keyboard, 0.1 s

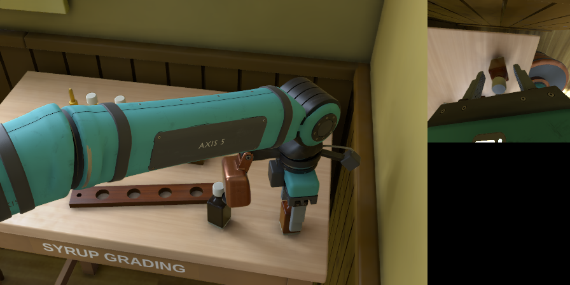R 129 706 600, 0 100 0, 10 0 -99, 63. Camera 761, -1 67 74, 100 1 0

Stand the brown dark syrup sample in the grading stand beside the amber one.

> x37
